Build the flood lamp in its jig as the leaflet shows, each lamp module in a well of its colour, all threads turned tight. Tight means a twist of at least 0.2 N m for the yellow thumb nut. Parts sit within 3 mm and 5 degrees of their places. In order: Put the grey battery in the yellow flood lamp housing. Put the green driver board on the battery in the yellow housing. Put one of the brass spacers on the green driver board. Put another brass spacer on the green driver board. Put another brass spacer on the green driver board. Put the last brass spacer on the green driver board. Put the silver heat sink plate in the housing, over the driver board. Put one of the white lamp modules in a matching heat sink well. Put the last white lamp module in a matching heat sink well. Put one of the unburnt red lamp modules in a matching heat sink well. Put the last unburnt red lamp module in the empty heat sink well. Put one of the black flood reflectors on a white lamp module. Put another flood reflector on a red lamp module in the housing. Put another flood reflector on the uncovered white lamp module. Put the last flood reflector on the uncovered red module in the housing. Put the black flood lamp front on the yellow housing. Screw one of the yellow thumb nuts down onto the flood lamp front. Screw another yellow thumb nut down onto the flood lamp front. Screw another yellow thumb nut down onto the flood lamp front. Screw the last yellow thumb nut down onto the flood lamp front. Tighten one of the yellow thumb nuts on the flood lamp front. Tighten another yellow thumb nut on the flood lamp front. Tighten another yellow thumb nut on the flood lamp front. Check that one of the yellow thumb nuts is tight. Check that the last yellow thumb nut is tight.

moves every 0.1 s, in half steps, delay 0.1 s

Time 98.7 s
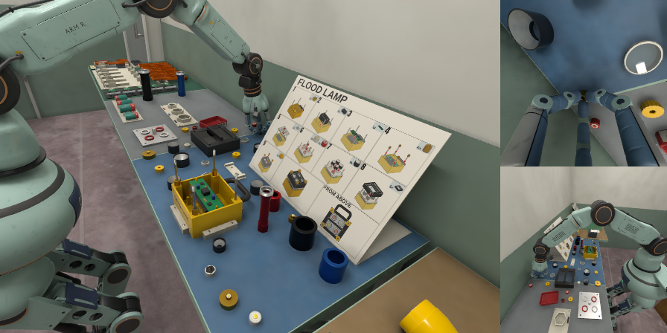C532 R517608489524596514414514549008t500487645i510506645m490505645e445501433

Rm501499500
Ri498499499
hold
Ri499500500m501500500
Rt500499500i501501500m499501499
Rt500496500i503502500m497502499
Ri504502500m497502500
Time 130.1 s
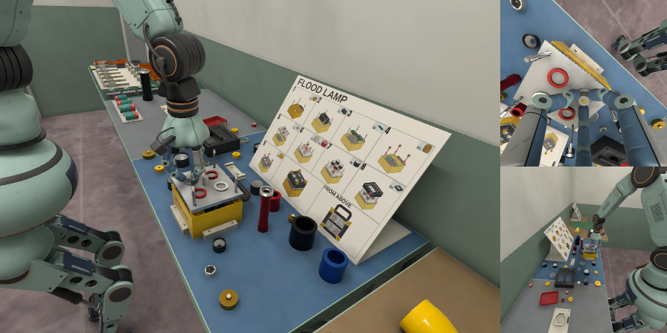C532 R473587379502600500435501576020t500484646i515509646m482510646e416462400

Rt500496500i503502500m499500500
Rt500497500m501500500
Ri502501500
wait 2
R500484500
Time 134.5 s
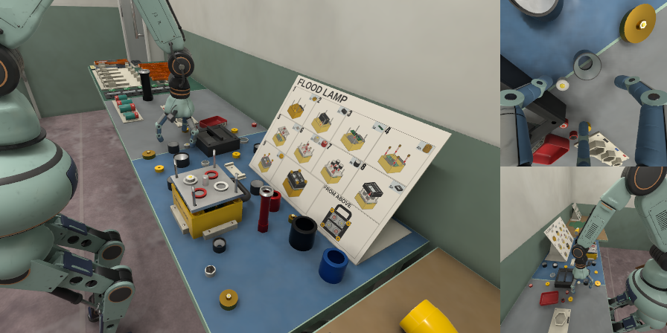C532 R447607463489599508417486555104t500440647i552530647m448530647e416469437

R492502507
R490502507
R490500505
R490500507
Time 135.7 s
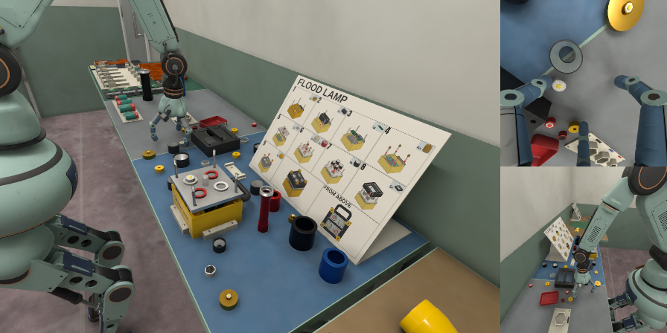C532 R441607467489599508417486555104t500440647i552530647m448530647e414468439

R490500507
R490498505
R494494502
R498486502
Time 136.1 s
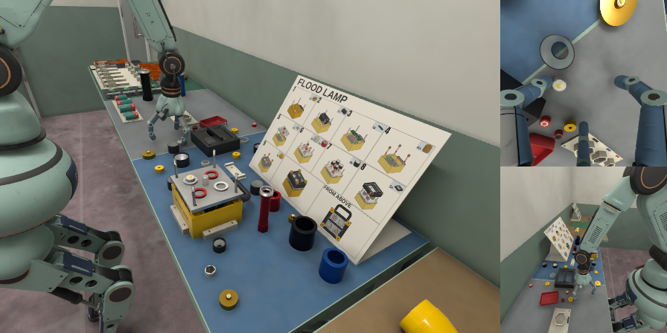C532 R439607468489599508417487555104t500440647i552530647m448530647e413468440

R500472500
R500460500
R500472500
hold
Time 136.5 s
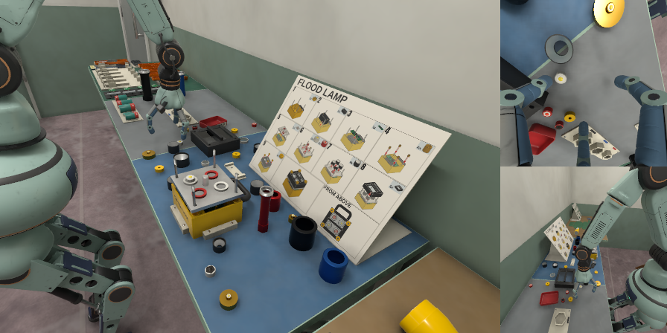C532 R439600468489599508417487555104t500440647i552530647m448530647e410464437

R500500500
hold
hold
R517500489493506492500t500512500i490494500m510494500
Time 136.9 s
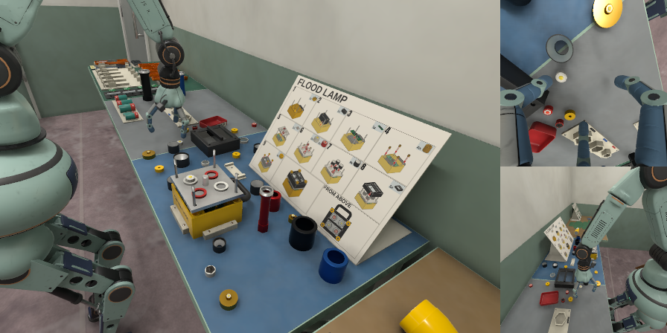C532 R439600468489599508417486555104t500440647i552530647m448530647e409464437

R533500480487514483500
R536506477489512485500t500511500i490494500m510494500
R533510480493506490500t500505500i490494500m510494500
R521508488496504494500t500503500i490494500m510494500
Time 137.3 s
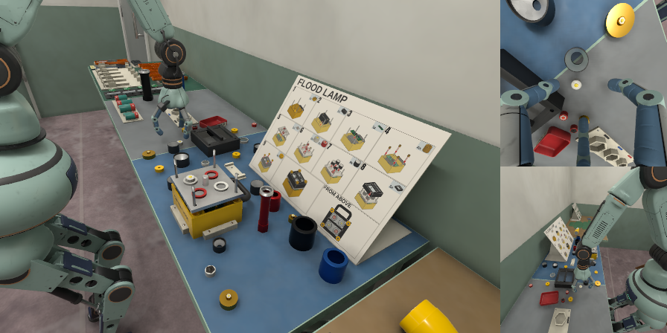C532 R445601463498600501421498561082t500451647i542524647m457524647e409464437

Rt500505500i490494500m510494500
Rt500512500i489494500m511494500
Rt500512500i489494500m511494500
Rt500512500i489494500m511494500
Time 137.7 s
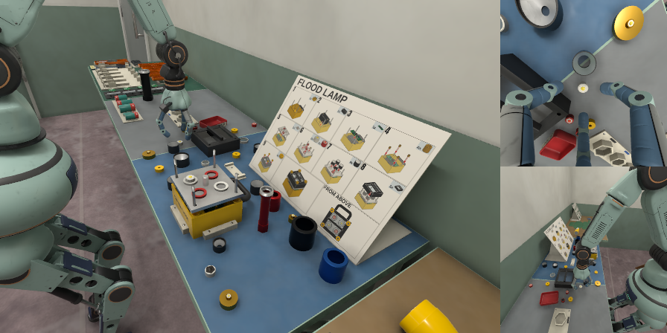C532 R447602463500600500422500562058t500460647i530517647m469518647e410465437

Rt500513500i490495500m510494500
Rt500513500i495497500m505497500
Rt500506500i496498500m504498500
hold
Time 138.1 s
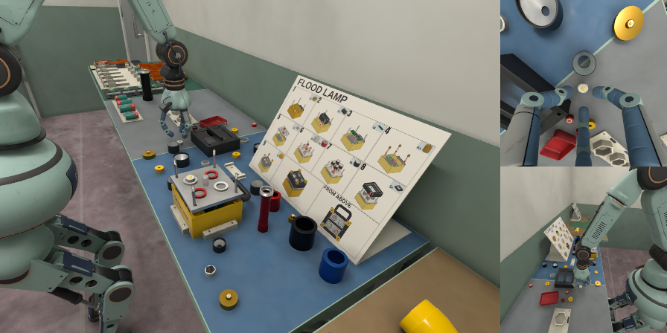C532 R447602463500600500422500562033t500475647i520512647m479512647e410465437

R500504498t500504498i493496497m508496497
R502518496t500504499i497498499m503498499
R502532494t500508498i493496497m507496497
R502536496t500500501i503502501m497502501
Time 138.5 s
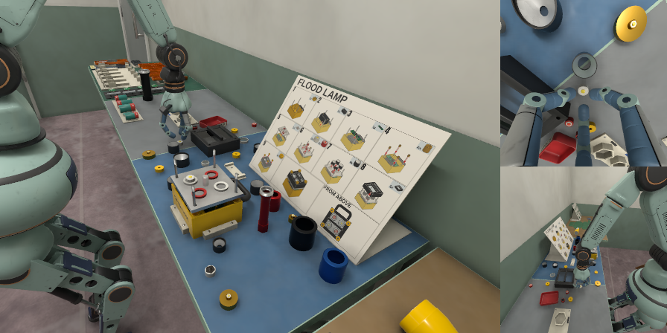C532 R447604462500600500422500562023t500479646i516509645m484509645e411465437

R500530498
R500516500
hold
hold
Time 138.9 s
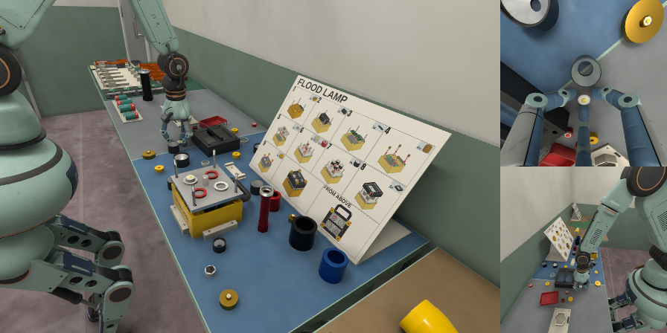C532 R448609462500600500422500562027t500478647i519511646m482511646e415469440

R500500500t500505500i496497501m503498501
Ri492495501
Rt500505500i496498500m504497500
Rt500505500i495497500m505497500
Rt500501500i497499499m502499499
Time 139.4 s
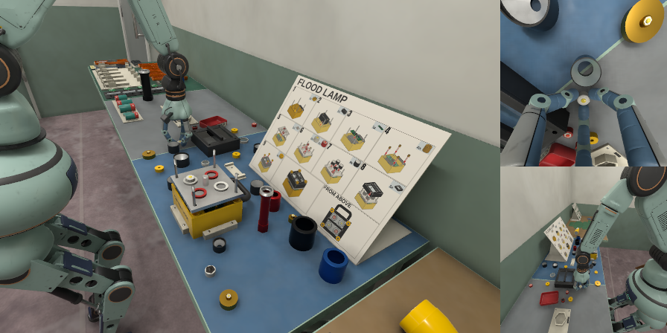C532 R448609462500600500422500562019t500483647i514508647m484509647e415469440

Rt500504498i493496497m506496497
Rt500508496i488493493m511494494
hold
R500496500t500506497i491495495m509495496
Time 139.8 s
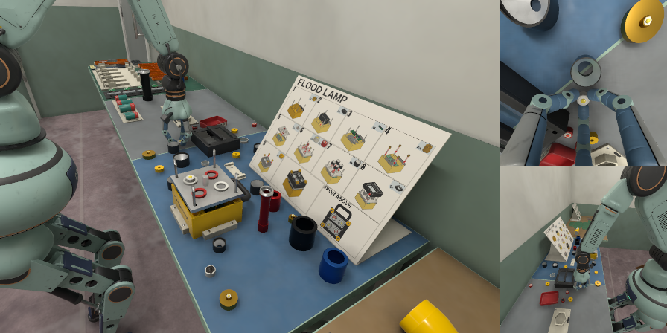C532 R448609462500600500422500562016t500484647i513507647m485508647e415469440

R502480498
R505458492502504500500i492495496
R514444471500516500500
R524434450500528500500
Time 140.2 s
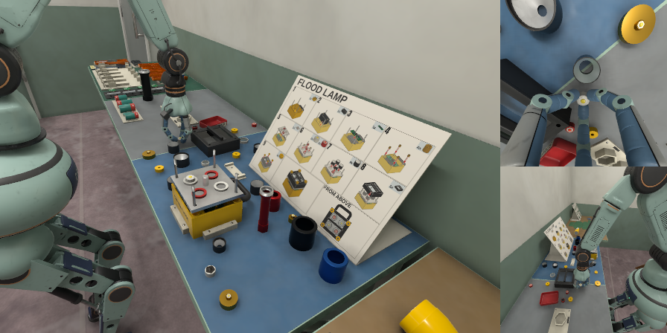C532 R448605461500600500422500563015t500484646i512507646m485508647e412466437

R537424431500534500500
R542420421500536500500t500508496i490495494m510495494
R542420417498538502500t500509496i488494494m512494494
R546420414498540502500i488493493
